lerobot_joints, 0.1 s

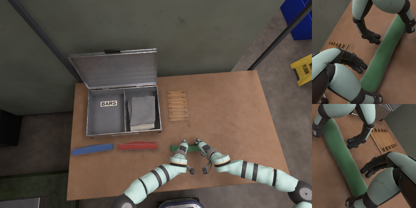R joints 92 46 -97 94 67 -51 82, 575 -74 875, 0 0 -100, 93 36 0, 52, tips 13 7 105, 18 71 105, 4 71 105. L joints 95 38 -99 87 72 -47 74, 580 21 874, -1 0 -100, -89 46 1, 52, tips 13 -7 105, 18 -71 105, 4 -72 105. Torso joints 236. Base. Camera 489 180 1891, 34 -4 -94, -9 -100 0
{"right_j1.pos": 92.3, "right_j2.pos": 46.0, "right_j3.pos": -97.1, "right_j4.pos": 94.0, "right_j5.pos": 67.0, "right_j6.pos": -50.8, "right_j7.pos": 81.6, "right_grip.pos": 64, "right_thumb_x.pos": 12.7, "right_thumb_y.pos": 7.3, "right_thumb_z.pos": 104.5, "right_index_x.pos": 17.6, "right_index_y.pos": 71.3, "right_index_z.pos": 105.4, "right_middle_x.pos": 3.6, "right_middle_y.pos": 71.5, "right_middle_z.pos": 105.0, "left_j1.pos": 95.1, "left_j2.pos": 37.8, "left_j3.pos": -98.6, "left_j4.pos": 86.7, "left_j5.pos": 71.8, "left_j6.pos": -46.8, "left_j7.pos": 74.4, "left_grip.pos": 64, "left_thumb_x.pos": 12.9, "left_thumb_y.pos": -7.3, "left_thumb_z.pos": 104.6, "left_index_x.pos": 17.7, "left_index_y.pos": -71.4, "left_index_z.pos": 105.1, "left_middle_x.pos": 3.6, "left_middle_y.pos": -71.9, "left_middle_z.pos": 104.8, "t1.pos": 236.2, "forward.pos": 0.0, "left.pos": 0.0, "turn_left.pos": 0.0}

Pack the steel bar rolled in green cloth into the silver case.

{"right_j1.pos": 91.3, "right_j2.pos": 45.4, "right_j3.pos": -97.1, "right_j4.pos": 93.2, "right_j5.pos": 65.7, "right_j6.pos": -50.3, "right_j7.pos": 81.8, "right_grip.pos": 64, "right_thumb_x.pos": 12.8, "right_thumb_y.pos": 6.3, "right_thumb_z.pos": 104.7, "right_index_x.pos": 17.7, "right_index_y.pos": 71.9, "right_index_z.pos": 105.4, "right_middle_x.pos": 3.6, "right_middle_y.pos": 72.0, "right_middle_z.pos": 105.1, "left_j1.pos": 94.0, "left_j2.pos": 37.2, "left_j3.pos": -98.7, "left_j4.pos": 85.8, "left_j5.pos": 70.6, "left_j6.pos": -46.2, "left_j7.pos": 74.5, "left_grip.pos": 64, "left_thumb_x.pos": 12.8, "left_thumb_y.pos": -7.0, "left_thumb_z.pos": 104.2, "left_index_x.pos": 17.7, "left_index_y.pos": -71.4, "left_index_z.pos": 105.4, "left_middle_x.pos": 2.8, "left_middle_y.pos": -71.9, "left_middle_z.pos": 105.3, "t1.pos": 236.2, "forward.pos": -0.2, "left.pos": -0.1, "turn_left.pos": 0.0}
